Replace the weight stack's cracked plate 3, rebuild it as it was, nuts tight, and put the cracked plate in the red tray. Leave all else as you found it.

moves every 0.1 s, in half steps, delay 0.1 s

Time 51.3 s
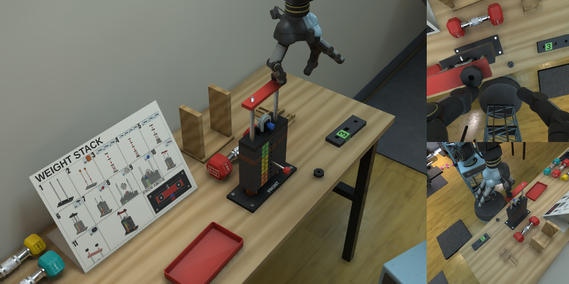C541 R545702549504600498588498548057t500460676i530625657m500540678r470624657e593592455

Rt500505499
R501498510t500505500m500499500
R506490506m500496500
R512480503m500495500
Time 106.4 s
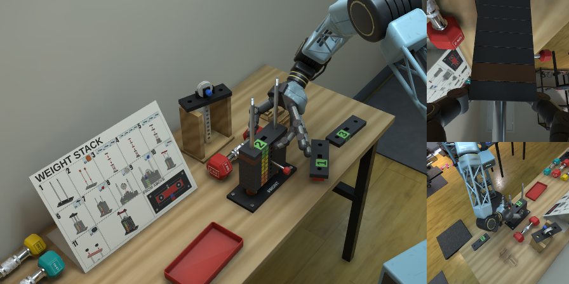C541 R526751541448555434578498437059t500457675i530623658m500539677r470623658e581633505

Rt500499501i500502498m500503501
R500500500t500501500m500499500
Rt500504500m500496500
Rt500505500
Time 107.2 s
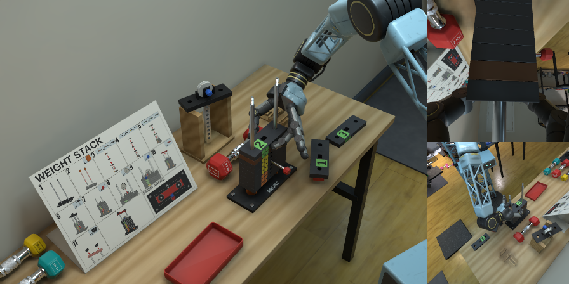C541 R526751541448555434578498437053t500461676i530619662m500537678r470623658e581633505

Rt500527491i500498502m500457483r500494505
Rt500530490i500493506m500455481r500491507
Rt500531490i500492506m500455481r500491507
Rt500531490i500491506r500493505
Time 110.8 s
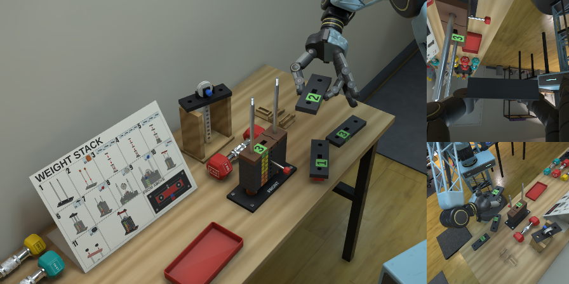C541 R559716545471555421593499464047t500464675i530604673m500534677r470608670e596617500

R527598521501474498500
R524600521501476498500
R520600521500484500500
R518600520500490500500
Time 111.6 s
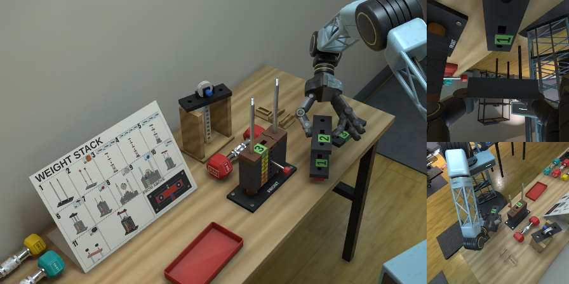C541 R569760554489554417599498485047t500464675i530604673m500534677r470608670e590648521

R506566516502500501500
R504546512
R503520507
hold
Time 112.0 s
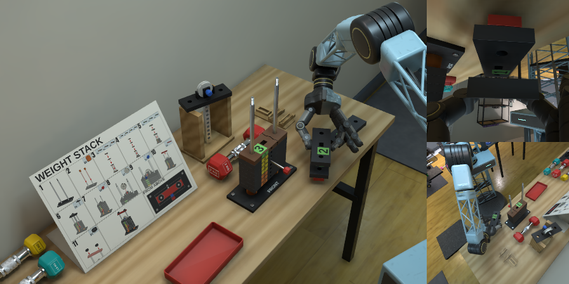C541 R570774557489554417599498486047t500464675i530604673m500534677r470608670e590661527

R500496500
hold
R500498500
R502508501
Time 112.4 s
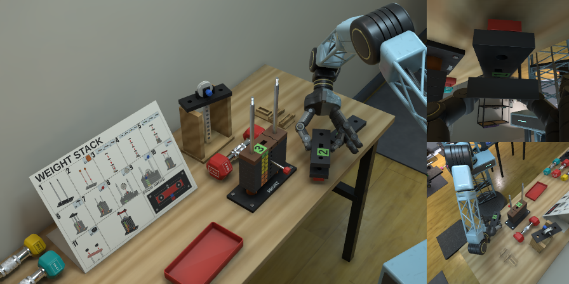C541 R570774557489555417599498486047t500464675i530604673m500534677r470608670e590662527

R500518500
R500522500
R500518500500502500500
R502514501
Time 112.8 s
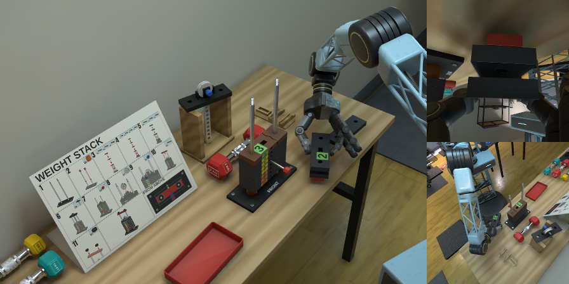C541 R570779557489555417599498485047t500464675i530604673m500534677r470608670e589665528

R500516500t500523493i500503498m500465488
Rt500508498i500501499m500487497
Rt500499500i500501500m500500501
R501500498m500501500
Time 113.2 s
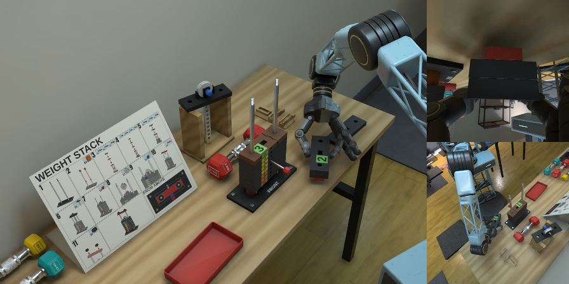C541 R570782557488555417599498485049t500463675i530603674m500535678r470608670e589667529

Rt500499500i500502499
Rm500500499
Rt500498500i500501500m500502500r500501499
Rt500494500i500507495m500505500r500506496
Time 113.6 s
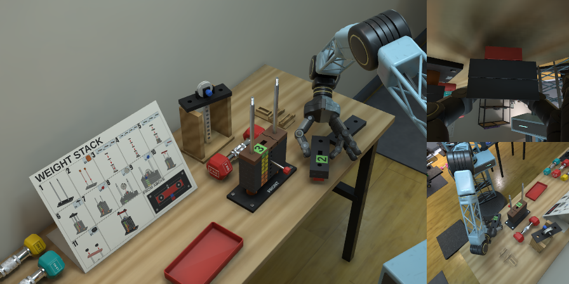C541 R570782557488555417599498485053t500461676i530605672m500537678r470608670e589667529

Rt500494500i500509494m500506500r500509493
Ri500515489m500504500r500511492
Rt500498500i500512491r500509492
Ri500507495r500508493
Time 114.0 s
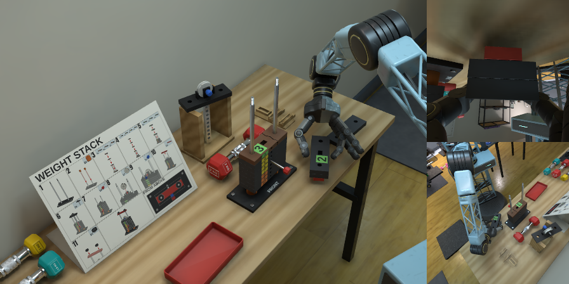C541 R570782557488555417599498485063t500456675i530614666m500542678r470617663e590667529

Ri500505496
Ri500505496r500504497
Ri500506495
R499496502t500498500i500505495m500502500r500501499
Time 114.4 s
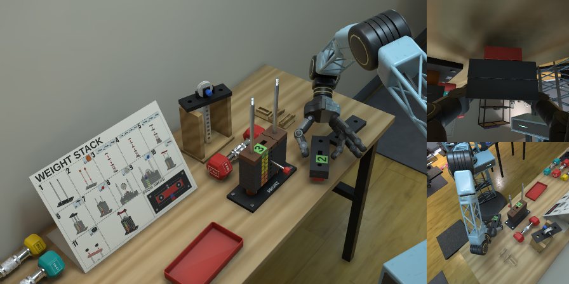C541 R570782557488555417599498485063t500455675i530620661m500542678r470624657e590667529

R500478507i500504496
R497458515500504500500i500503497
R480438518500516500500i500503497r500503497
R459428518499528502500
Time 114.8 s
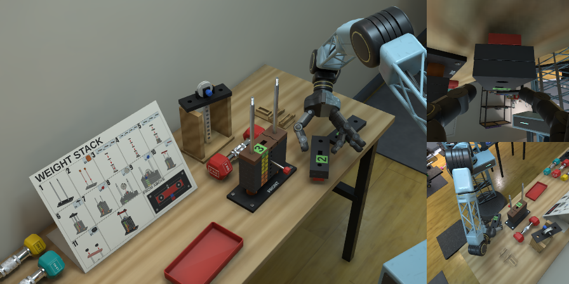C541 R569776559486555418598498482066t500454675i530621660m500544678r470621660e590664528

R438428514499540502500
R425438507499548502500i500503497
R419446498499546502500e497438469
R422452491499540502500i500503497
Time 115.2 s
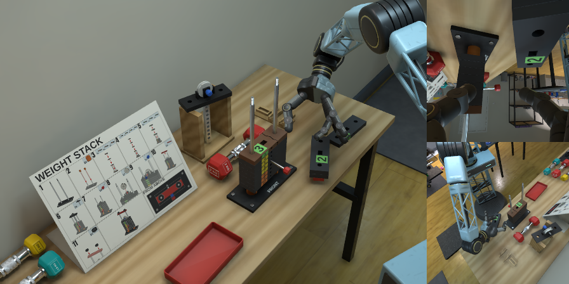C541 R555761562462555425589498454067t500454675i530619662m500544678r470622659e593653524

R436464488500530500500i500503497
R456474490500520500500i500503497
R477486494499510502500i500503497
Ri500503497
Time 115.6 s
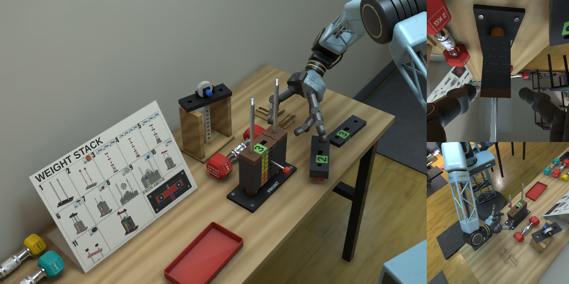C541 R542754560448555434578498437067t500454675i530617664m500544678r470622659e591642518

hold
Ri500505496
R498500496i500506495
R486502481
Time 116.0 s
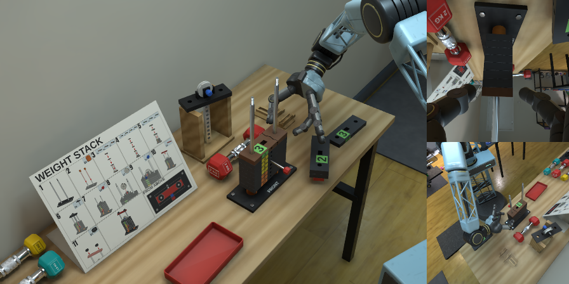C541 R542754560448554434578498437067t500454675i530617664m500544678r470622659e591642518

R470502463i500505496
R455502445i500505496
R448502438i500505496
R452502443i500504496
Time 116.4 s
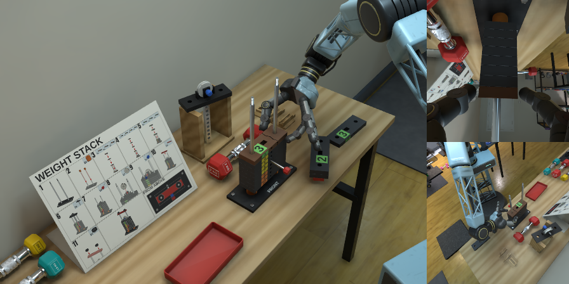C541 R535755551448554434578498437067t500454675i530621660m500544678r470622659e588639515

R459500453t500501500m500499500r500502498
R471500464t500502500i500502498m500496500
R479500474t500511499i500496503m500484498r500499500
R487500487t500503500i500501500m500498500r500503497
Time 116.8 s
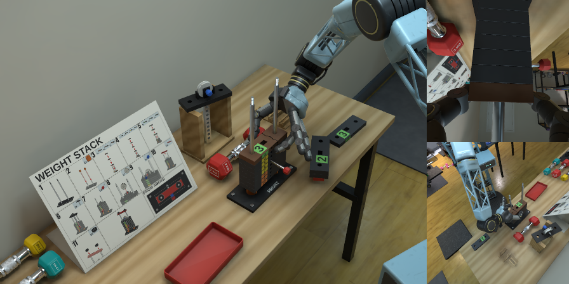C541 R526755541448554434578498437060t500456675i530624657m500539677r470620661e584635509

R496500495t500508499i500498502m500489498r500503498
Rt500497501i500503498m500506501r500505496
Rt500500501m500502501r500505495
Rt500505500i500500499m500493500r500502498
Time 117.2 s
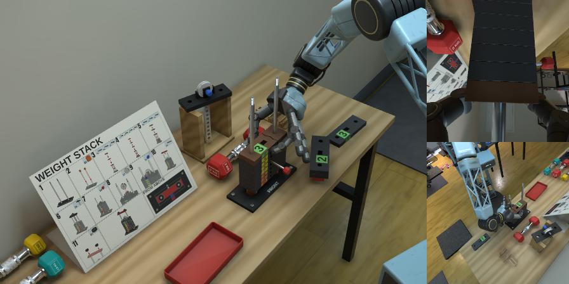C541 R526755540448554434578498437057t500459676i530625657m500539678r470623659e584634508

Rt500518496i500496503m500473493r500497502
Rt500529491i500493506m500458484r500492506
Rt500530490i500492506m500456481
Rt500531490i500492506m500455481r500492506
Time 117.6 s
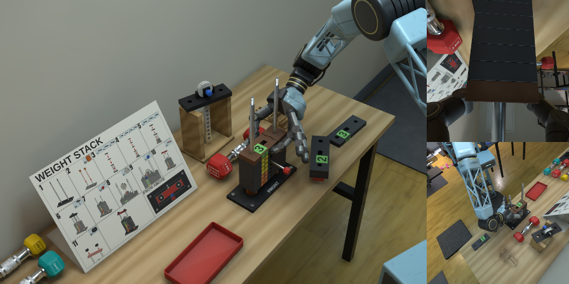C541 R526755540448554434578498437048t500463675i530619662m500534677r470617663e584634508

Ri500492506r500492505
Ri500492505r500492505
R500498500i500492505r500492505
R500486500i500492505r500493505
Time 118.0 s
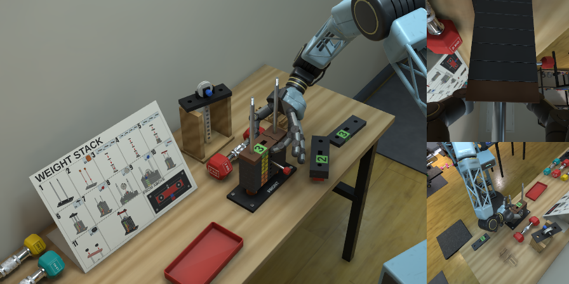C541 R526755540448554434578498437048t500463675i530609669m500534677r470609668e584634508

R500472500i500492505r500493504
R500450500i500492505r500492504e503472478
R503434499i500491504r500492504
R502412501
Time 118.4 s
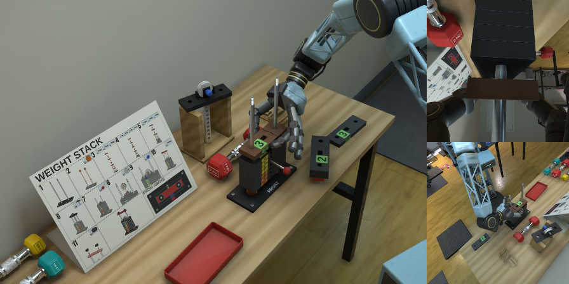C541 R525749540448554434578498437048t500463675i530601674m500534677r470601673e584632506

R502398501i500495502r500495503
R502394501
R503398499
R502398501
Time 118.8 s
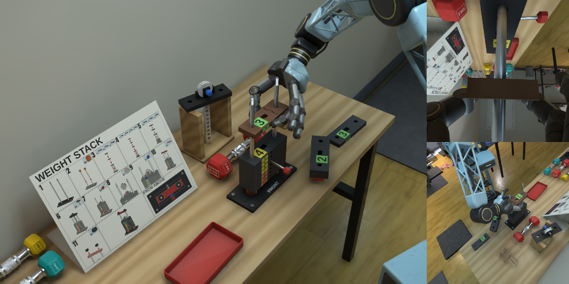C541 R526728540448555434578498437048t500463675i530595676m500534677r470595676e588621499

R502396501
R500398500
R501404498
R501422498
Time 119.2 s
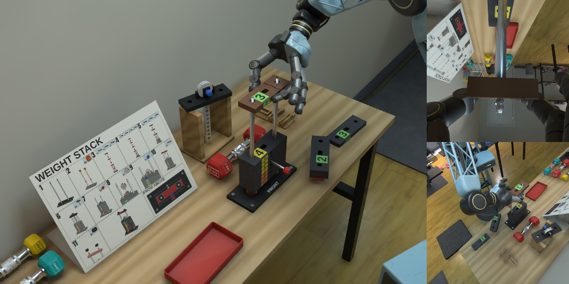C541 R526705540448555434578498437048t500463675i530595676m500534677r470595676e594610490

R502442501e505484482
R502468501
R500486500
hold
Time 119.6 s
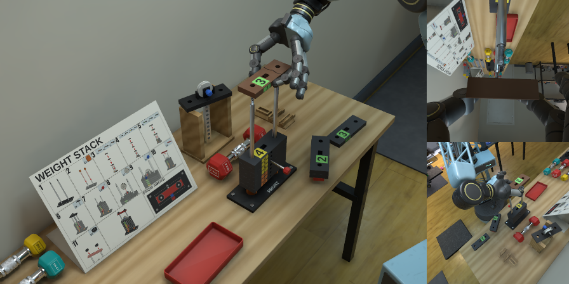C541 R526697540448555434578498437048t500463675i530595676m500534677r470595676e595608488

hold
R502486479504500498500
R502476458506500494500
R498472428510500492500
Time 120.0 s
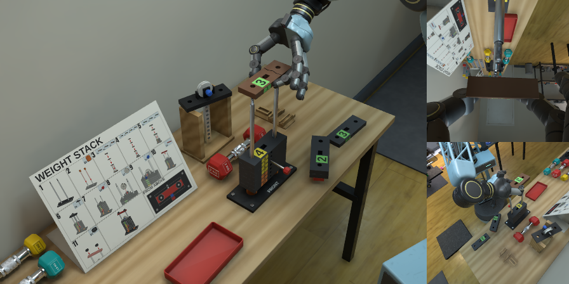C541 R526696536449557435578498437048t500463675i530595676m500534677r470595676e596605483

R494478412514498490500
R485496401516498487500
R476512399517498485500
R468534408515498486500
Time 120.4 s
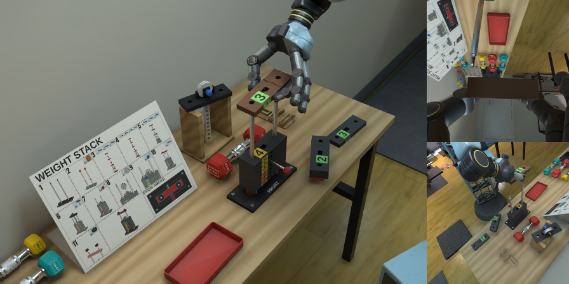C541 R523695519454566441578498437048t500463675i530595676m500534677r470595676e599596469

R464548418513498487500
R461558425512498489500
R460562430512498489500
R459566436511498491500
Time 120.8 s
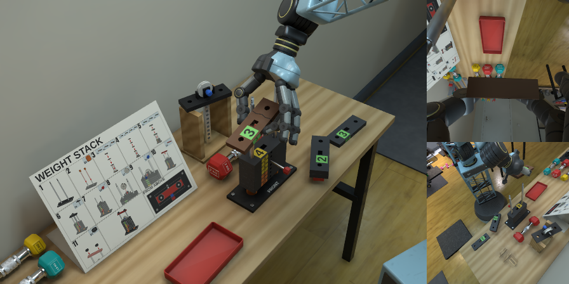C541 R515708501461576447579497438048t500463675i530595676m500534677r470595676e597592458

R457570439513500492500
R456574444513500492500
R456576447510500492500
R456578451510500492500
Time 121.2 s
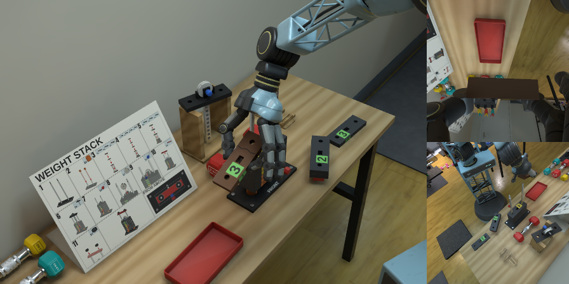C541 R506724488467582454579498439048t500463675i530595676m500534677r470595676e590593454

R455580455509500494500
R454578457507500497500
R455580460504500498500
R455582463
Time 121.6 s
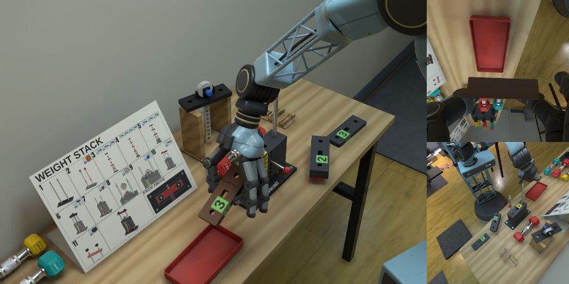C541 R496743478471586458579497439048t500463675i530594676m500534677r470595676e579599454

R454584464e434548509
R455580470e437550508
R459572475e446548512
R469556482e461540512
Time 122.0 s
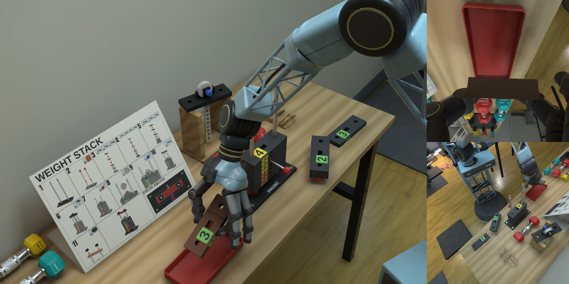C541 R485762471472586458579497439047t500463675i530594676m500534677r470595676e564610457

R477538487e473528508
R488516492e488514504
Re499502502
hold
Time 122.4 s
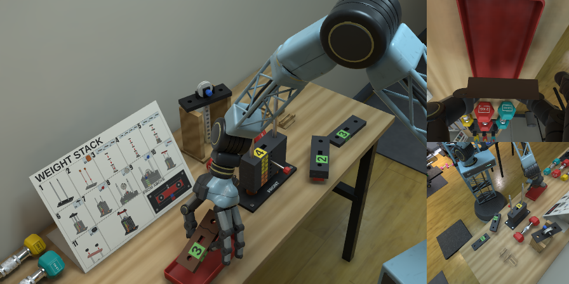C541 R481770468472586459579497439047t500463675i530594676m500534677r470595676e557617458

hold
hold
hold
R499510497
R496528495
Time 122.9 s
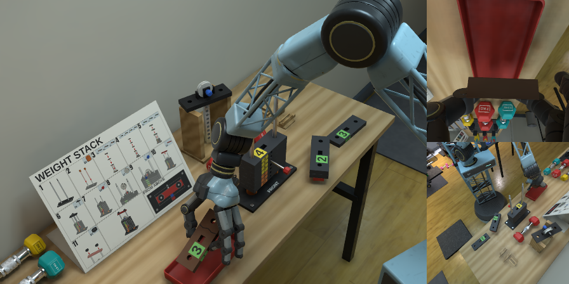C541 R481770468471586459579497439047t500463675i530594676m500534677r470595676e558616458

R493542493
R494542491
R497534493
R500526500504500498500
